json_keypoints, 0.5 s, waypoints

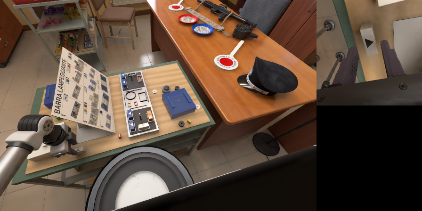R 510 294 75, 0 1 -100, 100 9 0, 36. Base. Camera 239 -19 673, 54 -15 -83, -26 -97 0
{"arm": {"points": [510.3, 293.0, 195.0, 482.3, 291.2, 75.0, 537.9, 296.3, 75.0]}, "base": [0.0, 0.0, 0.000]}

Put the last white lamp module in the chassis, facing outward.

{"arm": {"points": [511.0, 294.3, 155.0, 500.7, 293.6, 35.0, 520.6, 295.7, 35.0]}, "base": [0.0, 0.1, 0.000]}
